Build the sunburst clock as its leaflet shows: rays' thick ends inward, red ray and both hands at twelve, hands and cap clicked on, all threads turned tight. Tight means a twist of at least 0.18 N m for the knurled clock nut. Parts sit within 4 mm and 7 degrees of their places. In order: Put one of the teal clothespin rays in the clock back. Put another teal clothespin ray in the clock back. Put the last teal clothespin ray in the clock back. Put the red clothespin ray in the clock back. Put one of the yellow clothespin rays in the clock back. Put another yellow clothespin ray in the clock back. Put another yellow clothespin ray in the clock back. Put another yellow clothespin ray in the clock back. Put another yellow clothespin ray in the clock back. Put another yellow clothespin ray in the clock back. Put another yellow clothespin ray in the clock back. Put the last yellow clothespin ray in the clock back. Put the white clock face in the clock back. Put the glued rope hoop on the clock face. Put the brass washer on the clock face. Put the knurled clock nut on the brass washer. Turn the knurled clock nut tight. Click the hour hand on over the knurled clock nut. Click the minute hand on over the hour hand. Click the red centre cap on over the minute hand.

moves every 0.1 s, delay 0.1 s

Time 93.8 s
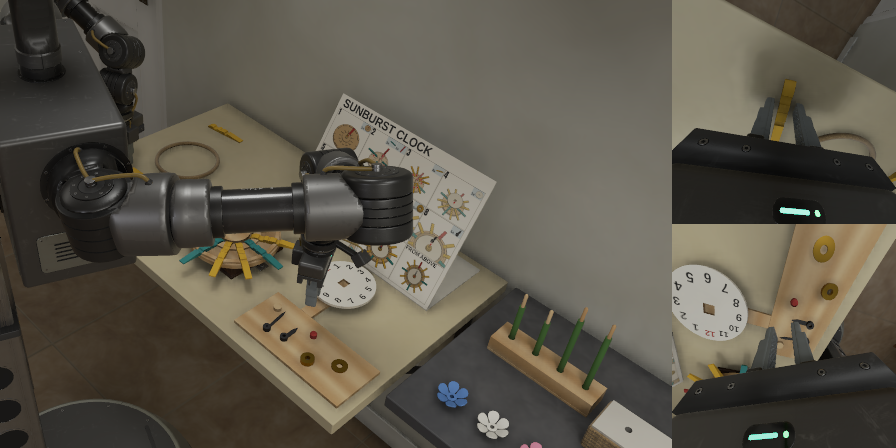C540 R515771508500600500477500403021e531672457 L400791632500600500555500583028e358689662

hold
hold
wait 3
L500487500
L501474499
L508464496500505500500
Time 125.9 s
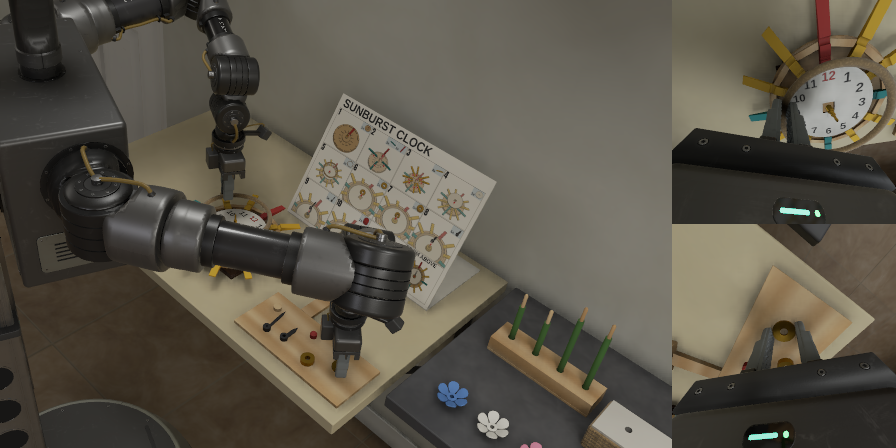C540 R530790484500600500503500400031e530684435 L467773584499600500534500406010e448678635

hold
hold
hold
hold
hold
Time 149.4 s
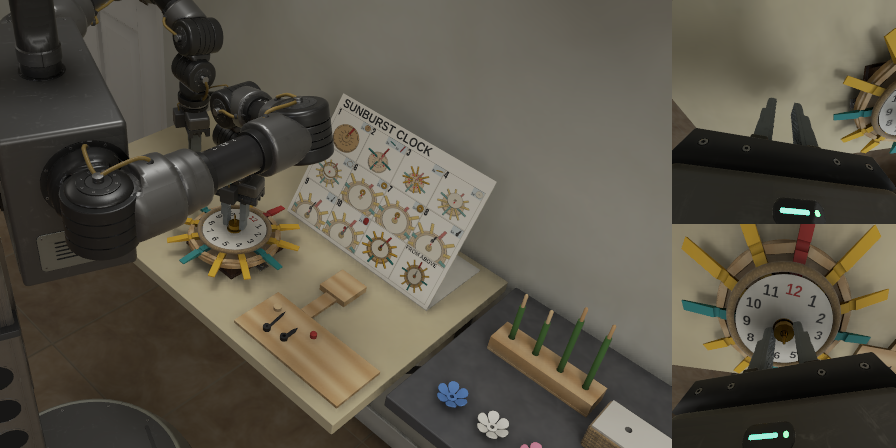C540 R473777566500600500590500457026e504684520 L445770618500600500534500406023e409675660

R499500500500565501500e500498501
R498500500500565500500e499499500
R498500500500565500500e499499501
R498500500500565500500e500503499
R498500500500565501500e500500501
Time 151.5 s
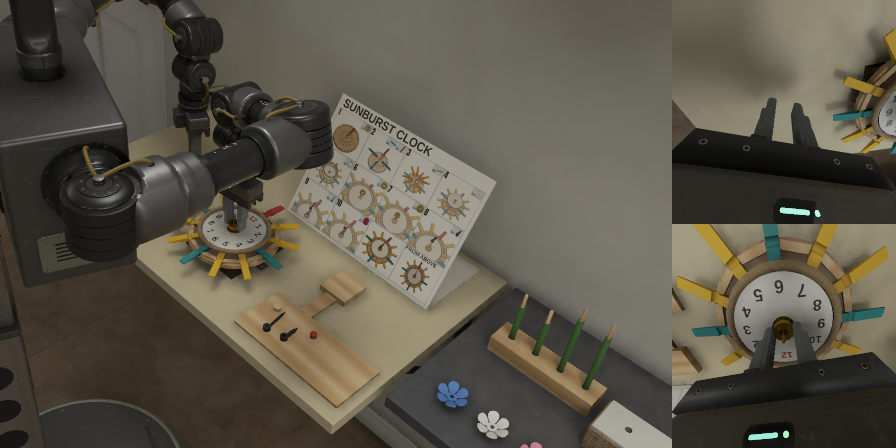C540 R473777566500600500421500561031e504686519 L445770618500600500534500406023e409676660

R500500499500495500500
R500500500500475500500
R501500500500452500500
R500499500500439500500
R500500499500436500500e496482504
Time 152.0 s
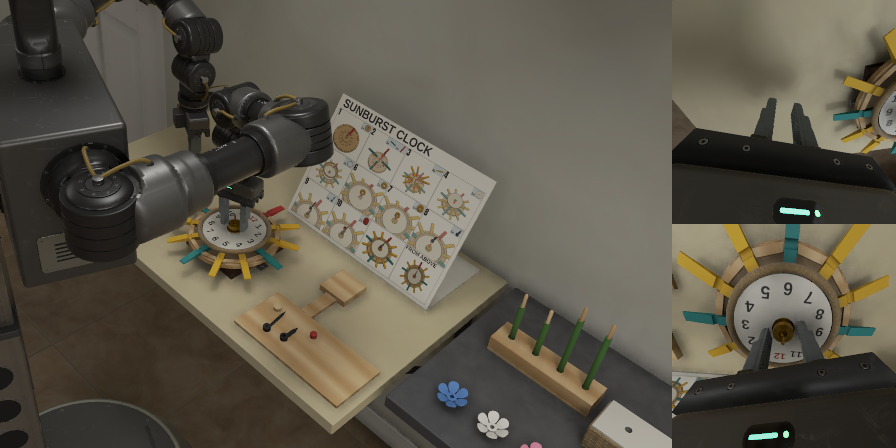C540 R473777566500600500406500533036e503684520 L445770618500600500534500406023e409676660

R500500500500435500500
R500500500500435500500
R500499500500435500500
R500499500500435500500
R500500500500435500500e496491503
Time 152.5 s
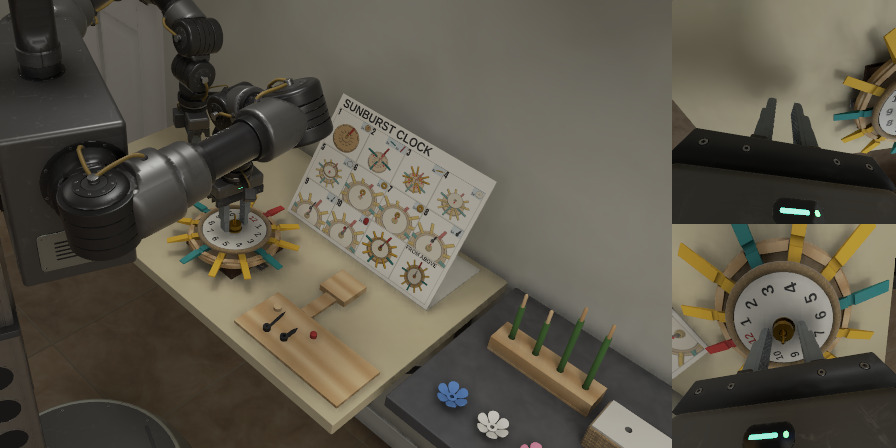C540 R473777566500600500428500431036e501676522 L445770618500600500534500406023e409675660

R500500499500436500500e501499499
R500500499500436500500
R500500500500436500500e500500500
R500499500500435500500e500501500
R500500500500435500500e500502500
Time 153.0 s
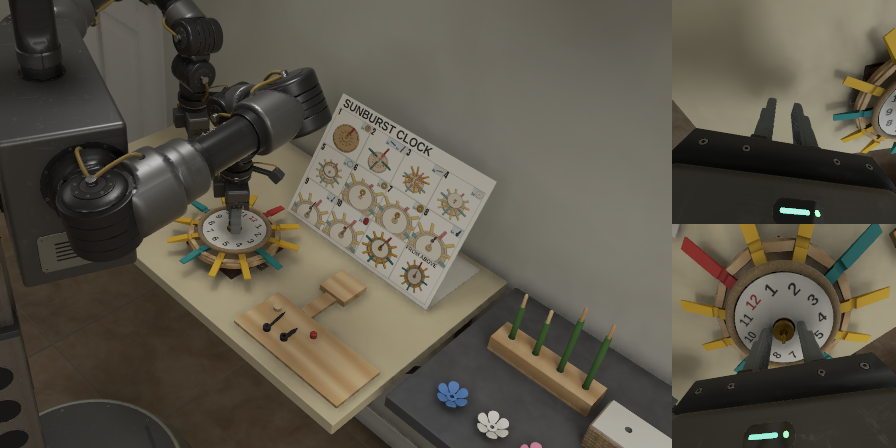C540 R473777566500600500529500404036e500674523 L445770618500600500534500406023e409675660

R500500500500435500500e500501500
R500500500500435500500e500499500
R500499500500436500500e500501500
R500499500500435500500e500499500
R500500500500435500500e500501500
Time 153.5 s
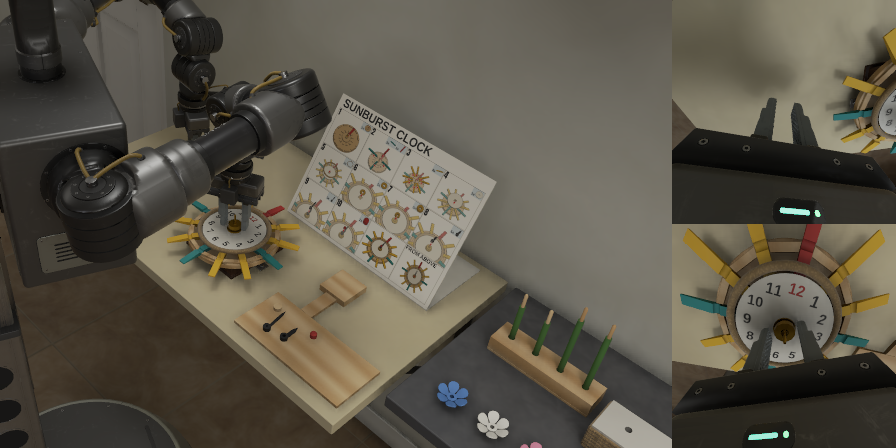C540 R473777566500600500599500484036e500674523 L445770618500600500534500406023e409676660

R500500500500434500500e500501500
R500500500500435501500e500499500
R500500499500436501500e501500499
R500500500500436500500e499499501
R500500500500435500500e500501500
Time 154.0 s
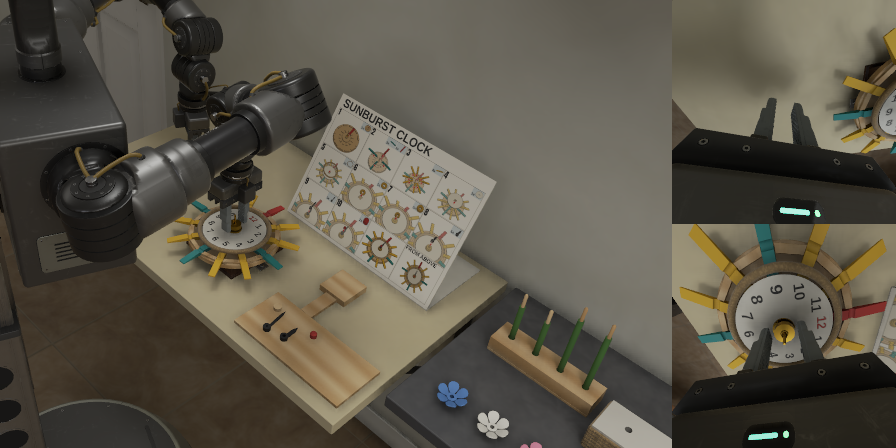C540 R473777566500600500559500581036e500674523 L445770618500600500534500406023e409676660

R500499500500435500500
R500500499500439500500
R500500500500460500500
R499500499500483500500
hold
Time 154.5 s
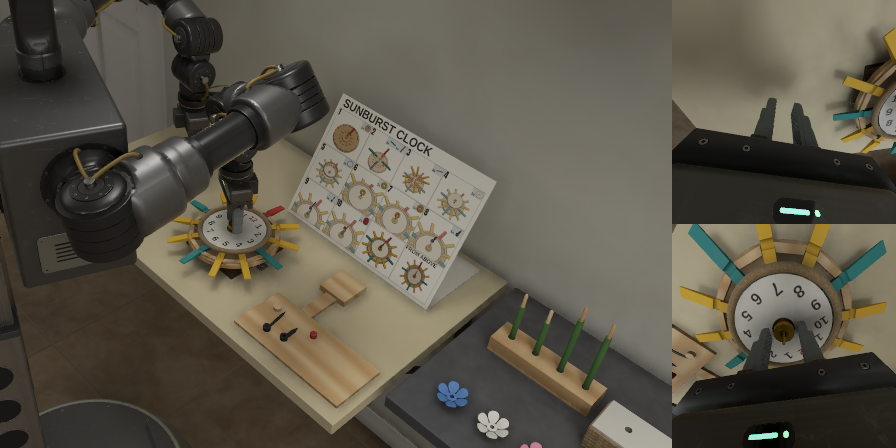C540 R473777566500600500464500593036e498671524 L445770618500600500534500406023e409676660

hold
hold
R500500500500500500481
hold
hold
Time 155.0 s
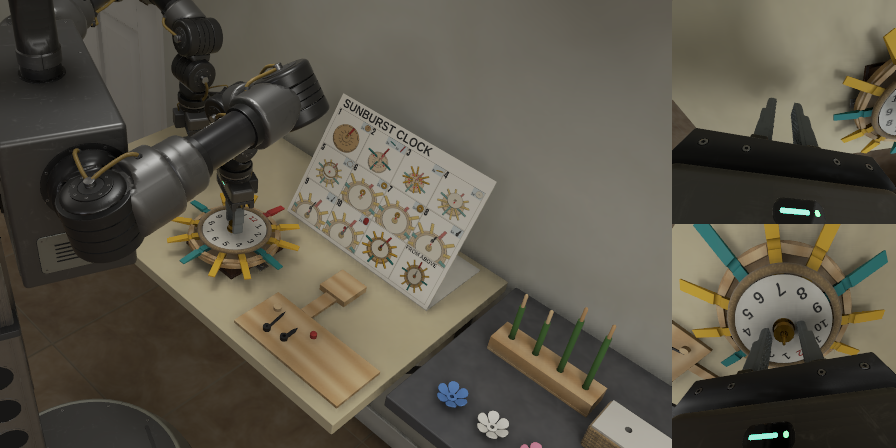C540 R473777566500600500461500592033e498671524 L445770618500600500534500406023e409676660

hold
hold
hold
R500500500500513500500
R500500500500537501500
R500500499500556501500
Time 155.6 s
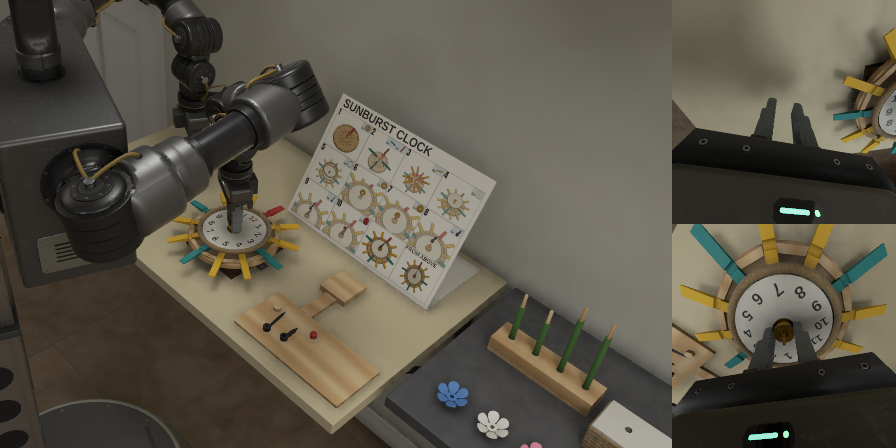C540 R473777566500600500472500596027e499671524 L445770618500600500534500406023e409676660

R500500499500564500500
R500500499500564500500
R499500499500565500500
R499500499500565500500
R499500499500564500500
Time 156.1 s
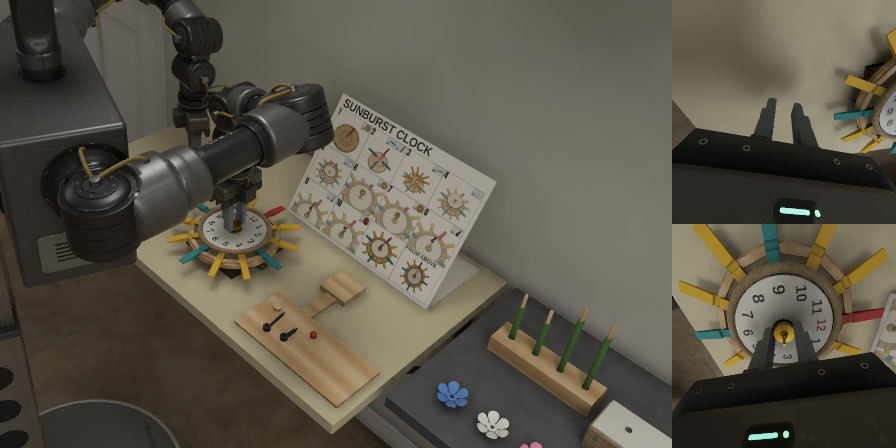C540 R473777566500600500572500570027e503679521 L445770619500600500534500406023e409676660

R499500498500565500500
R499500498500565500500e501506499
R499500498499564501500e500502500
R499500498499565501500e499497501
R498500498500565501500
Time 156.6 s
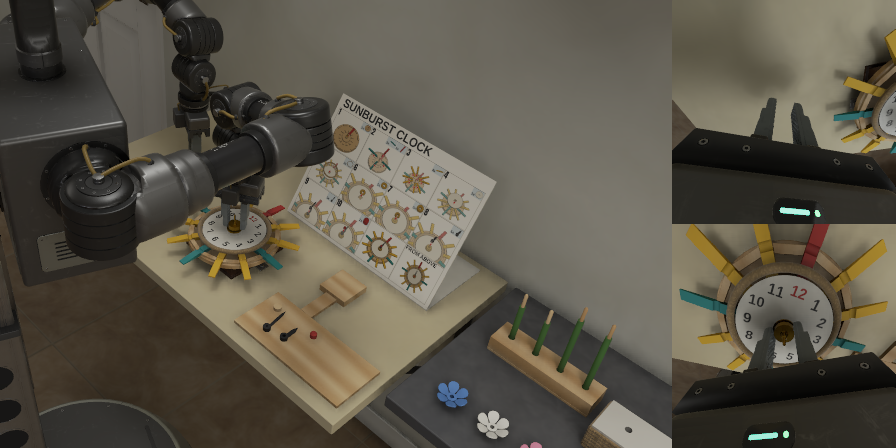C540 R473777566500600500595500468027e504684520 L445770619500600500534500406023e409675660

R498500499500564500500e499501502
R498500499500564501500e500501501
R498501499499564501500e498496503
R498501499499565501500
R499500500500564500500e499499502
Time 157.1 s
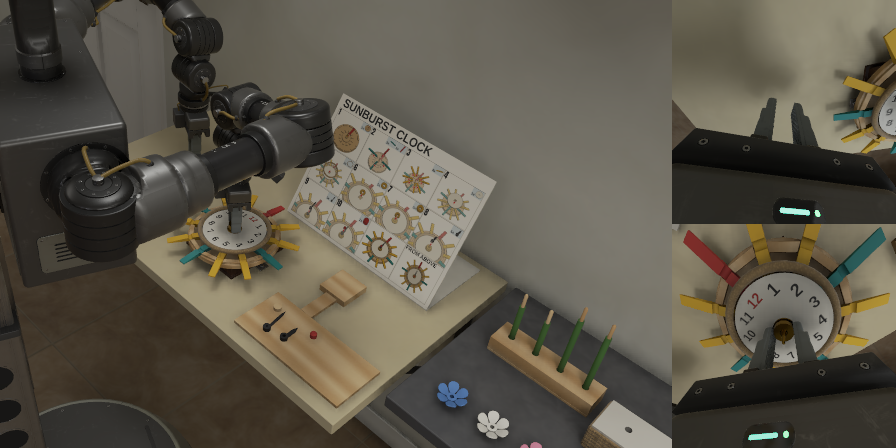C540 R473777566500600500513500401025e504685519 L445770618500600500534500406023e409676660

R499500499500565500500e499496502
R499500499500565500500e499498502
R499500499500565500500e500500500
R499500499500565500500e500502500
R499500499500565501500e500500502
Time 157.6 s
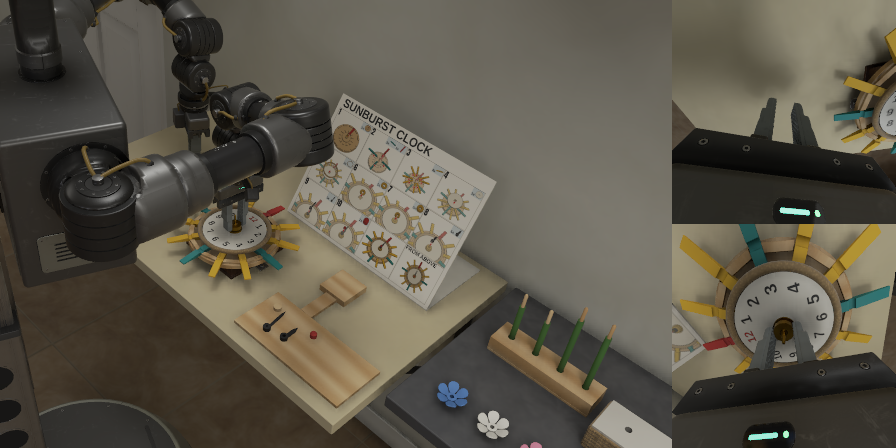C540 R473777566500600501417501444025e504685520 L445771619500600500534500406023e409676660

R499500499500564501500e500500501
R498500499500565501500
R498500499500564501500e502511497
R498500499500551501500e501508499
R498500499500528501500
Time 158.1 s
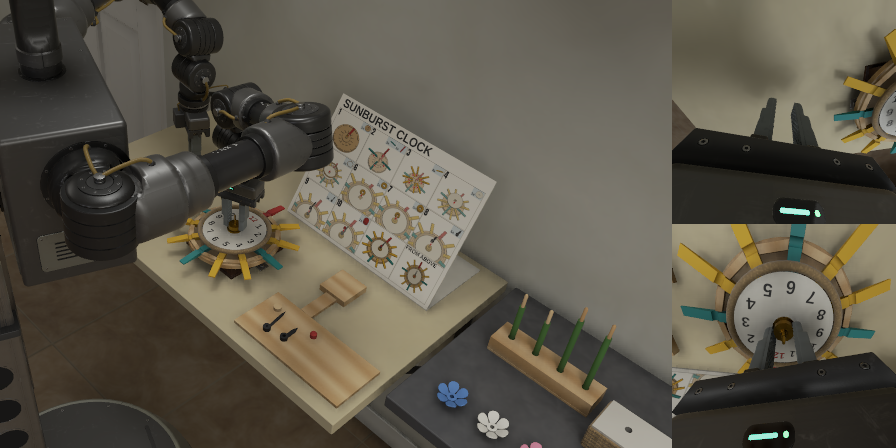C540 R473777566501600500412500548025e504687519 L445770619500600500534500406023e409675660

hold
hold
hold
R498500499500499501511
hold
hold
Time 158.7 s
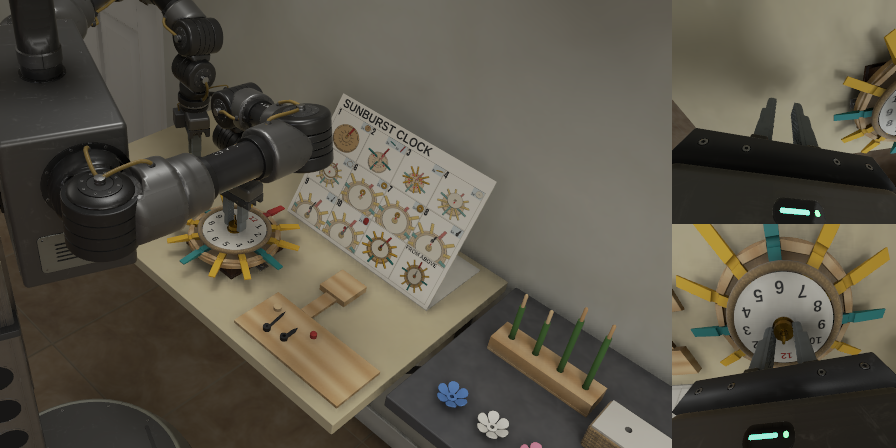C540 R473777566501600500420500561026e504687519 L445770618500600500534500406023e409676660

hold
R500500500500496500500
R500500500500476500500
R500500500500453500500e497486504 Le500499500
R500500499500438500500
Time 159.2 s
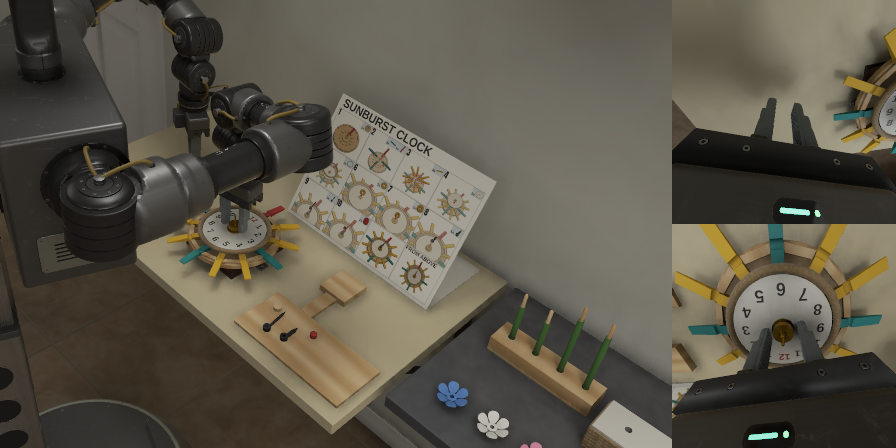C540 R473777566500600500414500551036e504687519 L445770618500600500534500406023e409676660

R500499500500435500500
R499500500500435500500e496481505
R500499500500435500500
R500500499500435500500
R500500500500435500500
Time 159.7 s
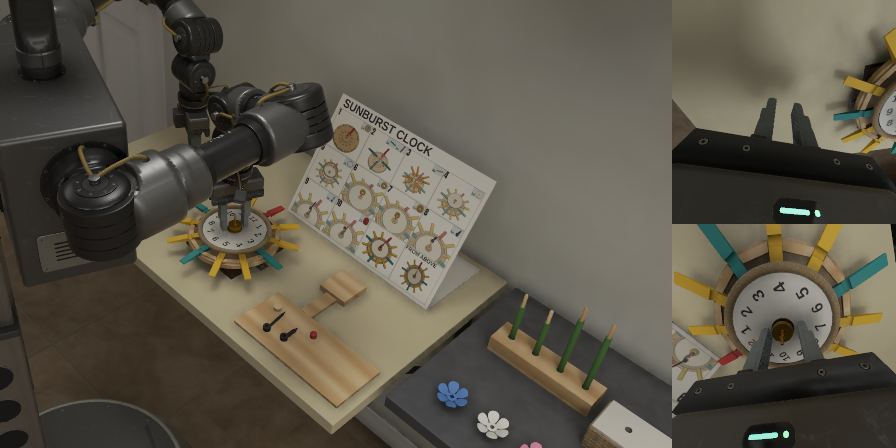C540 R473777566500600500414500448036e502678521 L445770618500600500534500406023e409675659

R500500500500435500500e496492503
R500499500500435500500e500498500
R500499500500435500500
R501500500501435500500e501501499
R500500500501435500500e501501499
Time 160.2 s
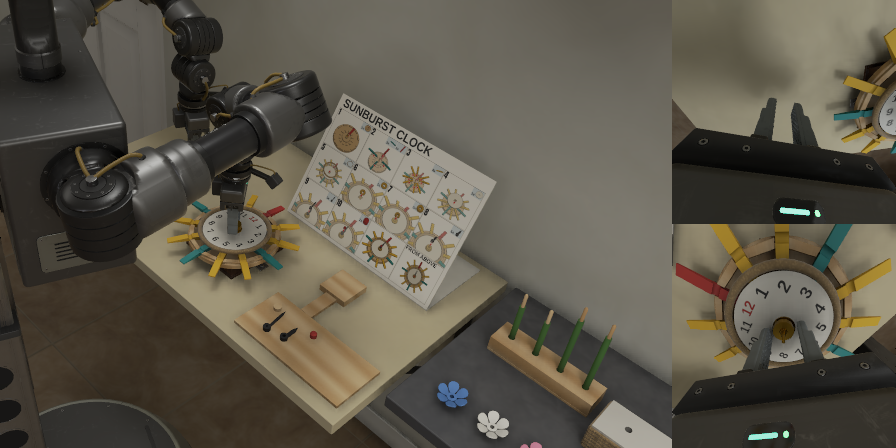C540 R473777566500600500508500400036e500674523 L445770618500600500534500406023e409675660

R500500499500435500500e501502499
R500499500500435500500e500499500
R500500500500436500500e500499500
R500500500500435500500e502502499
R500500499500435500500
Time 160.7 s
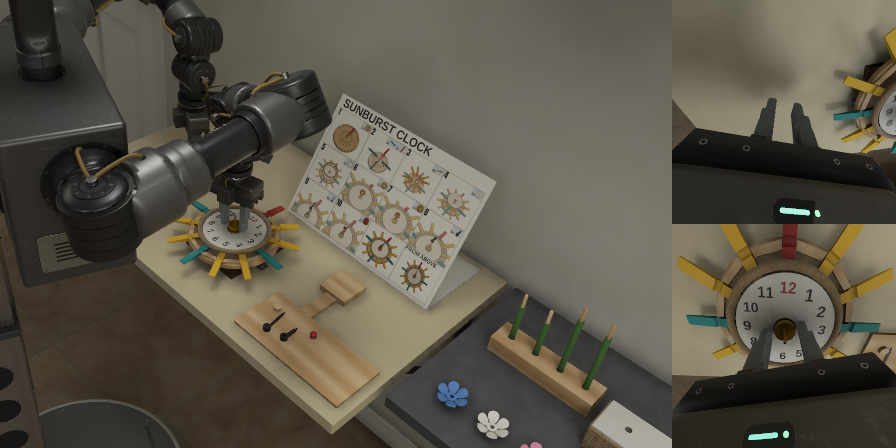C540 R473777566500600500593500463036e500674523 L445770618500600500534500406023e409675660

R500500500500435500500e500501500
R500500500500436500500e500501500
R500500500500436500500e500502500
R500499500500435500500e500500500
R500500499500435500500e500499500
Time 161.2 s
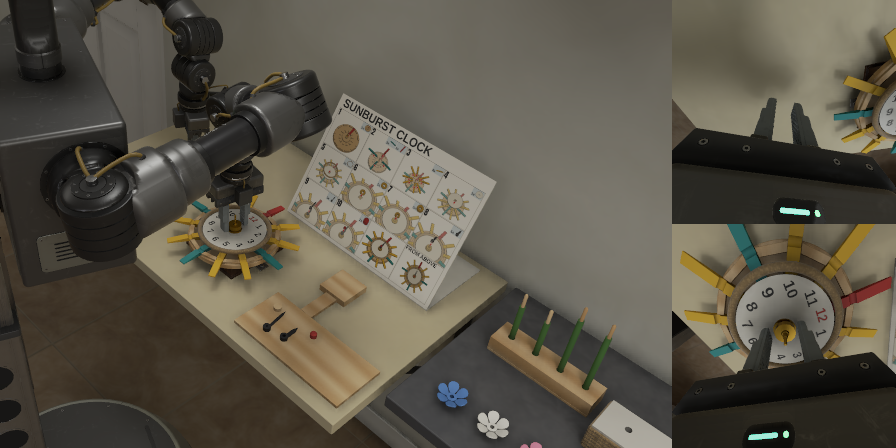C540 R473777566500600500575500566036e500674523 L445770618500600500534500406023e409675660

R499500499500435500500e500501500
R500500500500435500500
R500500500500439501500
R500499500500460500500e497493502
hold
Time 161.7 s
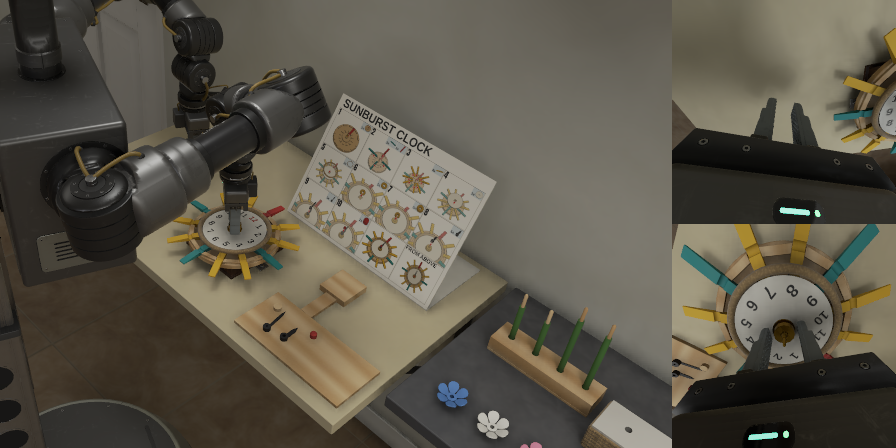C540 R473778566500600500475500597036e499672523 L445770618500600500534500406023e409675659

hold
hold
R500500500500500500481
hold
hold
R500500500
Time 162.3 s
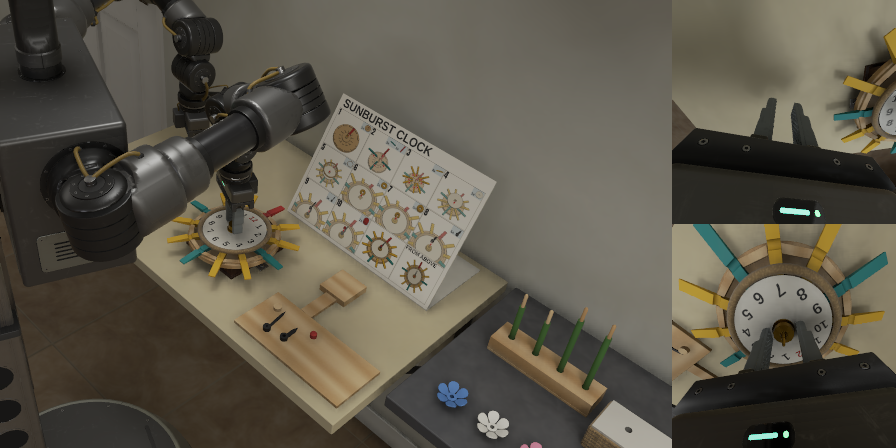C540 R473777566500600500461500592027e499672523 L445770618500600500534500406023e409675660

R500500500500504500500
R500500500500525500500
R500500500500548500500
R501500500500561500500
R501500499500564501500
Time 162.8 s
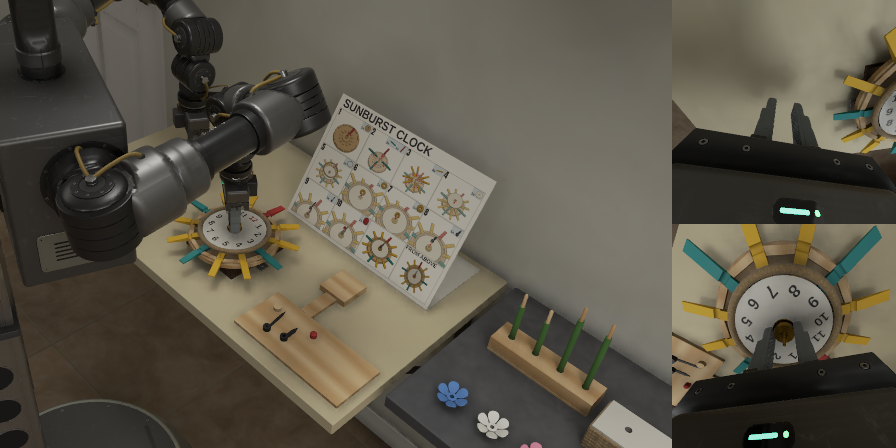C540 R473777566500600500491500600027e500674523 L445770618500600500534500406023e409675659

R500500499500565500500
R499500499500565500500
R499500499500565500500
R500500499500565500500
R499500498500564500500e501505499
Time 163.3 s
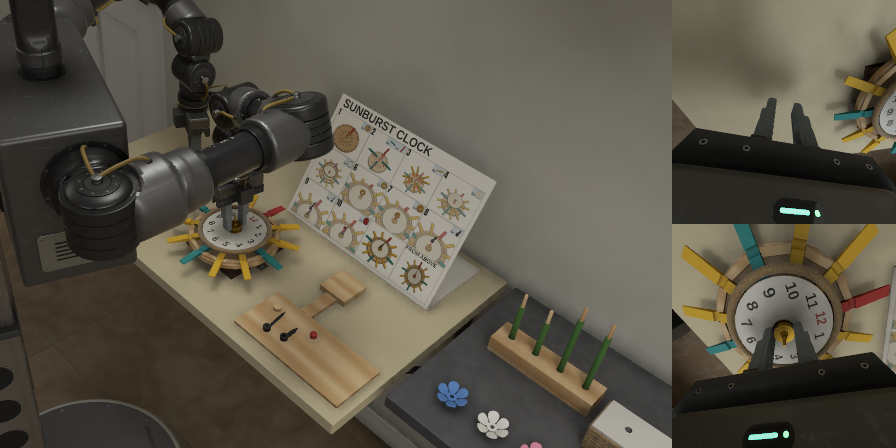C540 R473777566500600500585500553027e503683520 L445770619500600500534500406023e409675660

R499500498500564500500e500499500
R499500498500565501500e500497502
R498500498499565501500e500501499
R498500498499565501500e499500502
R498500499500565501500e500500501
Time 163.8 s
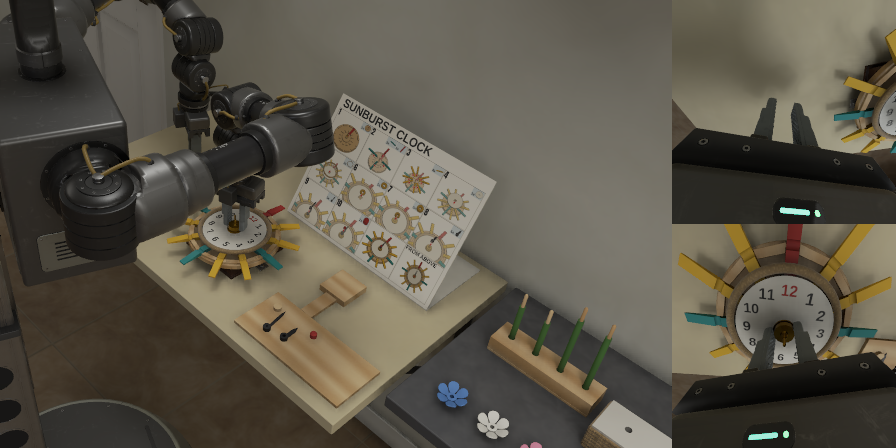C540 R473777566500600500585500447027e504685519 L445770619500600500534500406023e409675660

R498500499500564500500e499499502
R498500499500564500500e500502500
R498500500500564501500e500501501
R499500500500565501500e500500501
R499500500500565500500e499498500
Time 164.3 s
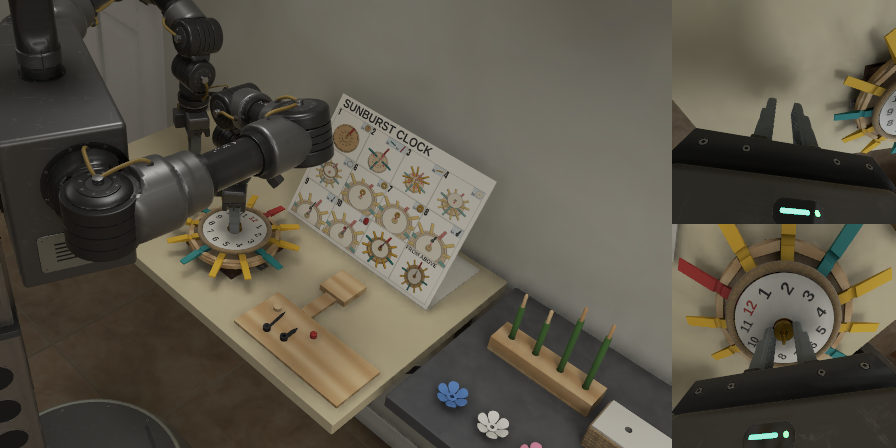C540 R473777566500600500492500400025e504685519 L445770618500600500534500406023e409675660

R499500500500565500500e500502499
R499500500500566500500e500502499
R499500500500565501500e500500501
R499500499500565501490e500498501
R499500499500565500500
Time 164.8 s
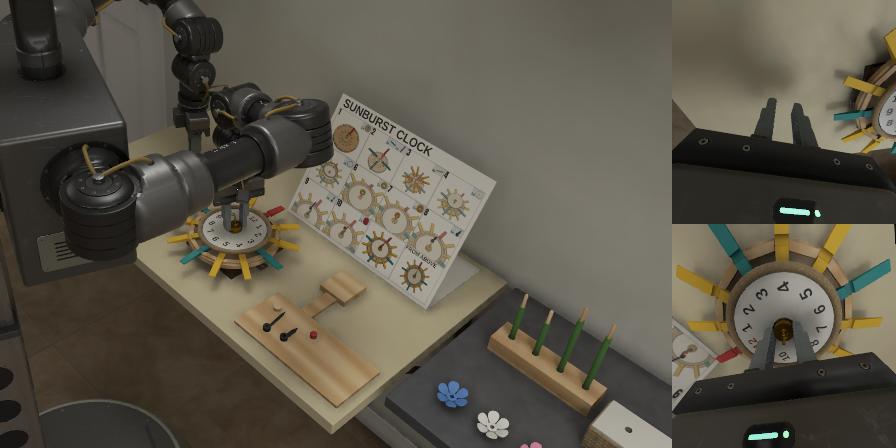C540 R473778566500600500407500463025e504685520 L445770618500600500534500406023e409675660

R498500499500564500500e501505498
R498500499500560501500e501503499
R498500499500541501500
hold
hold
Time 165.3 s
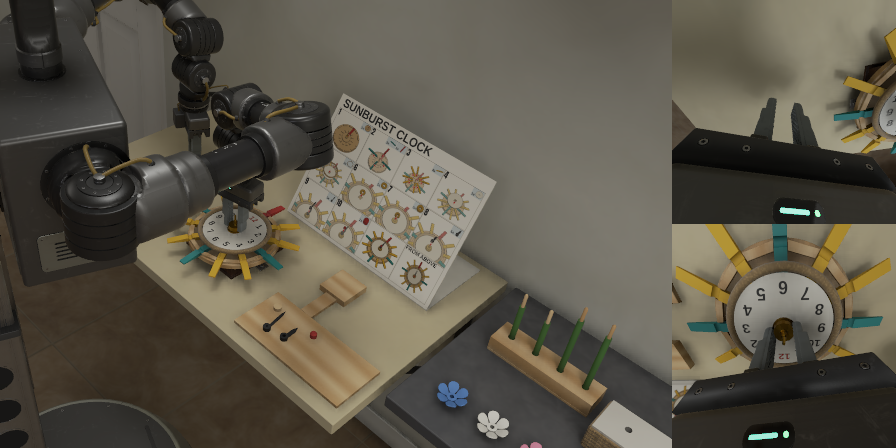C540 R473778566500600500419500558025e504686519 L445770618500600500534500406023e409675659

hold
R498500499500500500511
hold
hold
R500500500
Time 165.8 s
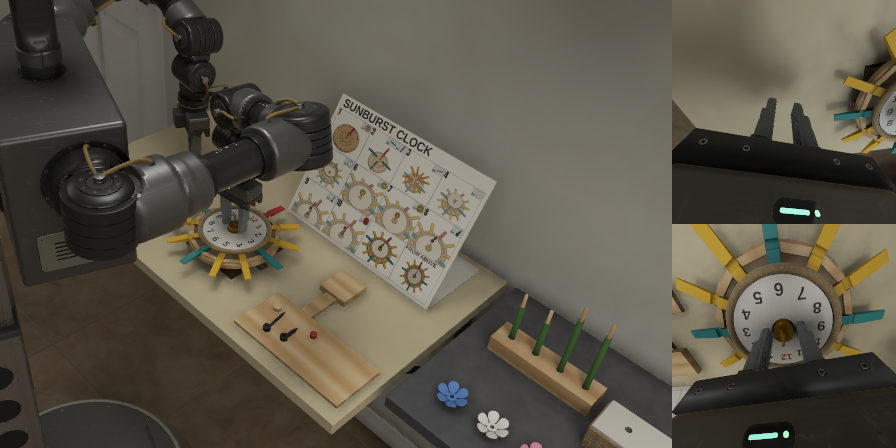C540 R473778566501600500421500561036e504687519 L445770618500600500534500406023e409675660

R501500500500496501500
R500500500500477501500
R500500500500456500500
R500499500500444500500e497484505
R500499500500441500500
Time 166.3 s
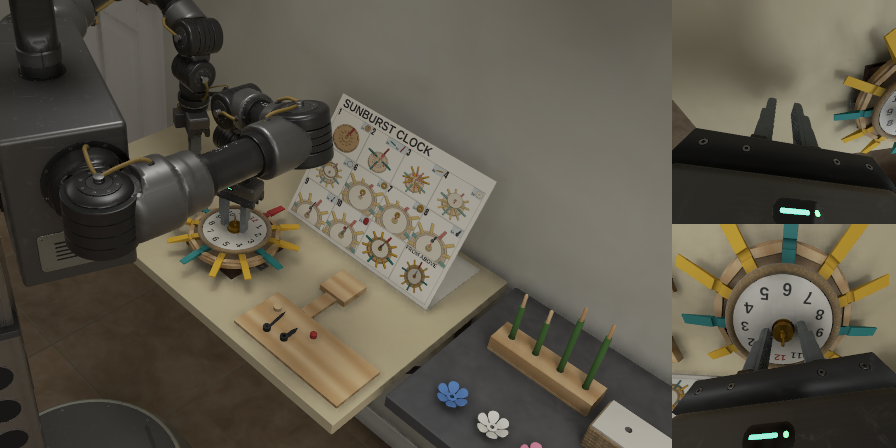C540 R473778566500600500407500536036e504685520 L445770618500600500534500406023e409675660

R500499500500440500500
R500500500500441500500e496483504
R500500500500441500500
R500500499500440500500
R500499500500440500500e496491503
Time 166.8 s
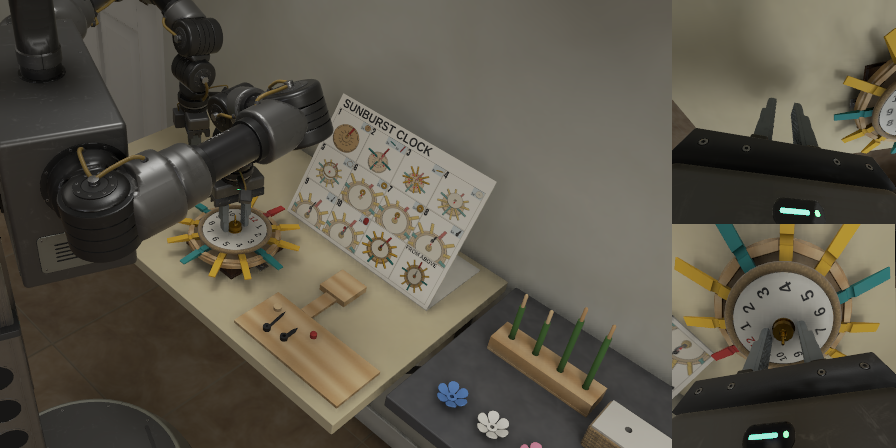C540 R473778566500600500420500440036e501677522 L445770618500600500534500406023e409676660

R500499500500440500500e499495501
R500500500501441500500e500501500
R500500500501440500500
R500500499500441500500e501501499
R500499500500441500500e501503499
